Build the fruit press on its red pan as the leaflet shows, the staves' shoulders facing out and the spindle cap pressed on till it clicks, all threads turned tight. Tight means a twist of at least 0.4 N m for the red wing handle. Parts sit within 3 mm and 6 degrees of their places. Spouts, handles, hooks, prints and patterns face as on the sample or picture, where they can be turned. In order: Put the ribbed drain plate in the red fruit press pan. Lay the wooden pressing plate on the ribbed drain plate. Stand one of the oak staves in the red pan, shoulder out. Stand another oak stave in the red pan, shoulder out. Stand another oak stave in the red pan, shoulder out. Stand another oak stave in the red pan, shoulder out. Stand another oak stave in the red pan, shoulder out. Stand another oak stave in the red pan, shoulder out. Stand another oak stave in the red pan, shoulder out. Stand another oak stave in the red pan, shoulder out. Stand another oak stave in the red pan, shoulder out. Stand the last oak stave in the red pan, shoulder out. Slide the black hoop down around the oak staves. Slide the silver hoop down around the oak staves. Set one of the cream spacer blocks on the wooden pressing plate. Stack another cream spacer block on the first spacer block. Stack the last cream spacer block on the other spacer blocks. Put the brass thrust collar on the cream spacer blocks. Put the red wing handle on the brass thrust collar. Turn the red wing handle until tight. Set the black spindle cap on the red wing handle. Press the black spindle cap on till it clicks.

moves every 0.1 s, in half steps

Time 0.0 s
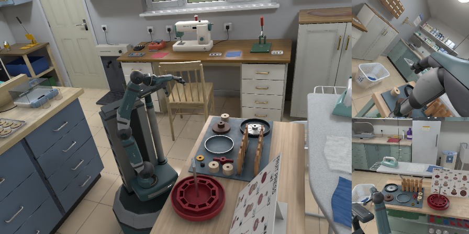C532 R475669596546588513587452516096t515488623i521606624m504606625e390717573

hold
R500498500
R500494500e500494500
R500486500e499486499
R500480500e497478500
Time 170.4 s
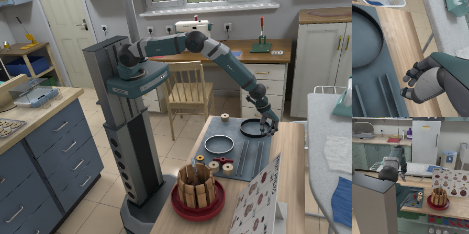C532 R585705519471594482595531509014t515533624i524561625m507562625e510587539

R559524616511516483500
R553524619513514485500
R547522619514514486500
R540518606513512487500
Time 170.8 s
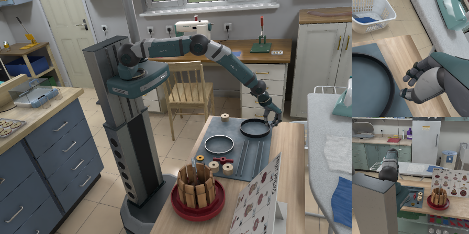C532 R597710544480598493598521501015t515532625i524562625m507562625e513595551

R528514582510508490500
R518510555507506493500
R507504527
hold
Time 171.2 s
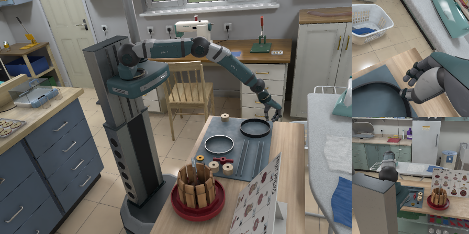C532 R601712556484599499599516497015t515532625i524562625m507562625e513599557

hold
hold
R500516500
R500534500
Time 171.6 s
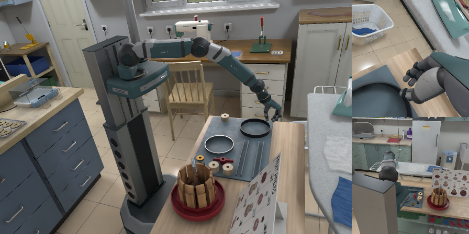C532 R601714557484599499599516497015t515532625i524562625m507562625e513600557

R500540500
R500538500
R497532500
R497524500
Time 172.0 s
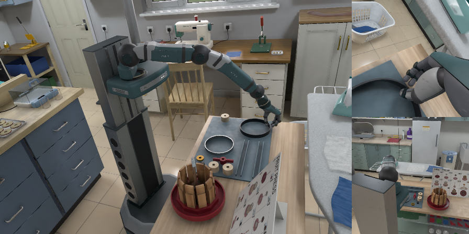C532 R601722557484599499599516497015t515532625i524562625m507562625e513609557

R500512500
R500506500
hold
hold
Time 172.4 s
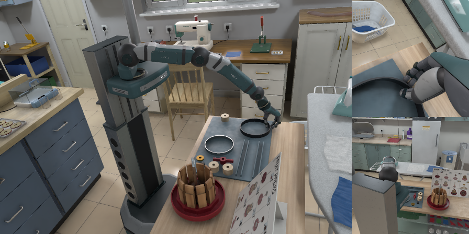C532 R601723557484599499599516497015t515532625i524561625m507562625e513611557

Rt500506500i500496500m500495500
hold
Rt500506500i500496500m500495500
Rt500506500i500496500m500495500
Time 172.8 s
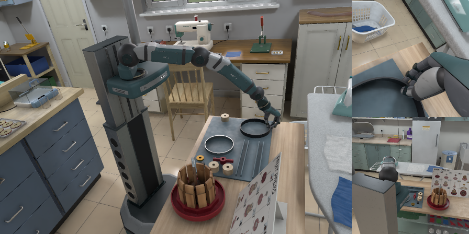C532 R601724557484599499599516497005t515538625i524557625m507557625e513611557

Rt500505500i500496500m500495500
Rt500505500i500495500m500495500
Rt500501499i500495500m500499500
Rt501507497i499499499m499497498
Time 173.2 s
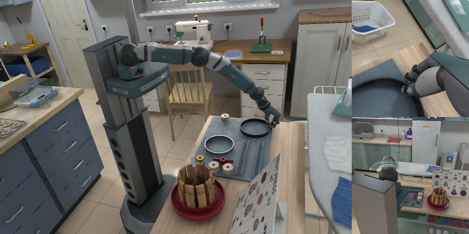C532 R601723557484599499599516497000t515540625i524553626m507554626e513611557

Rt501514495i498497498m499495497
Rt502519493i498495497m499493496
Ri499494497
R500496500500500503500t502516494i499493497m499492496
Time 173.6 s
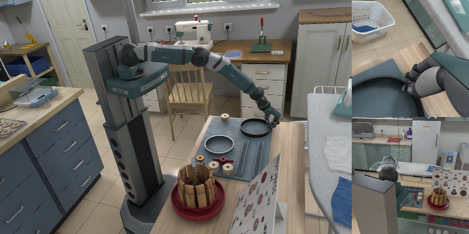C532 R601724557484599499599516497000t515542624i524554625m506554625e513611557

R503482500501500510500
R503466500501500516500
R503456500501500518500
R503454497501500518500
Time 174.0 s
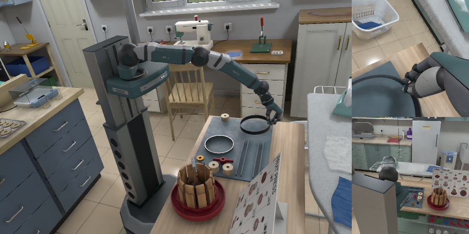C532 R601716557473596500596527497000t515542624i524554625m506554625e513611557

R501452490501502513500
R497450477500504508500
R492450443500508506500
R485454411500514503500
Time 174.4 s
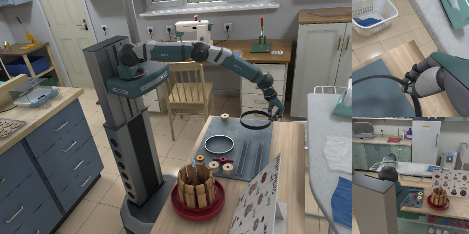C532 R600706548468595502595532493000t515542625i524554625m506554625e513604554

R478456390500518503500
R471456380500520503500
R465458380500520503500
R462456380500520503500
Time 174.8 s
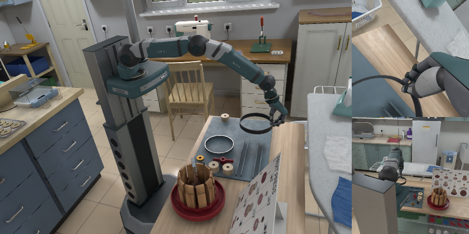C532 R594697524468594507592533479000t515542624i524554625m506554625e511592542

R457456380500518503500
R453456381501520504500
R447456384501520504500
R443456385500520503500
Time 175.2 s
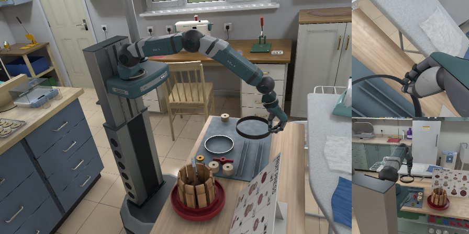C532 R584688499468594512587534466000t515542625i524554625m506554625e506583530

R440456388500520503500
R434456391501520504500
R428456394501520504500
R426456396500520503500
